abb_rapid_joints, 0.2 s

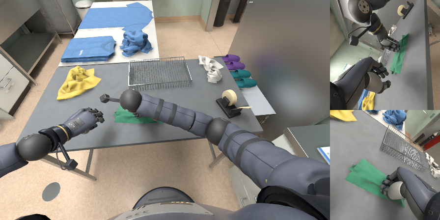R joints 47 1 -66 90 15 -98 79, 502 85 884, -12 10 -99, 97 -20 -14, 0, tips 15 42 124, 21 52 125, 4 49 125, -12 51 122, -27 53 109. L joints 14 81 -48 130 5 -19 36, 448 246 927, 52 -1 -86, -55 76 -34, 14, tips 15 -32 124, 21 -62 126, 4 -61 125, -12 -62 122, -27 -64 109. Torso joints 736. Base. Head -6 54. Camera 123 -7 1438, 58 -6 -81, -10 -99 0
T_ROB_R: MoveAbsJ [46.8,0.8,-66.3,89.6,15.4,-98.2,79.4], vmax, fine, tool0;
T_ROB_R: g_MoveTo 0.0;
T_ROB_R: Set_thumb [14.9,41.8,124.2];
T_ROB_R: Set_index [21.1,52.1,125.3];
T_ROB_R: Set_middle [3.8,49.4,125.2];
T_ROB_R: Set_ring [-12.2,51.4,121.9];
T_ROB_R: Set_little [-27.2,53.1,109.3];
T_ROB_L: MoveAbsJ [13.9,80.6,-47.9,129.7,4.8,-19.0,36.1], vmax, fine, tool0;
T_ROB_L: g_MoveTo 14.0;
T_ROB_L: Set_thumb [15.3,-32.4,124.3];
T_ROB_L: Set_index [20.9,-61.8,125.5];
T_ROB_L: Set_middle [4.4,-61.1,125.3];
T_ROB_L: Set_ring [-12.4,-62.0,121.7];
T_ROB_L: Set_little [-27.4,-63.6,109.1];
Set_torso [736.1];
Set_base [0.0,0.0,0.0];
Set_head [-5.8,54.3];

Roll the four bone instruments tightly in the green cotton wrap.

T_ROB_R: MoveAbsJ [46.9,0.8,-66.2,89.1,15.5,-97.8,79.1], vmax, fine, tool0;
T_ROB_R: Set_thumb [15.1,45.4,123.1];
T_ROB_R: Set_index [20.8,49.2,124.2];
T_ROB_R: Set_middle [3.8,48.7,124.9];
T_ROB_R: Set_ring [-12.2,51.9,121.8];
T_ROB_R: Set_little [-27.1,53.1,109.3];
T_ROB_L: g_MoveTo 14.6;
T_ROB_L: Set_thumb [15.3,-32.5,124.1];
T_ROB_L: Set_index [20.9,-61.8,125.7];
T_ROB_L: Set_middle [4.3,-61.0,125.4];
T_ROB_L: Set_ring [-12.4,-62.1,121.7];
T_ROB_L: Set_little [-27.1,-63.6,109.0];
Set_head [-6.0,54.3];
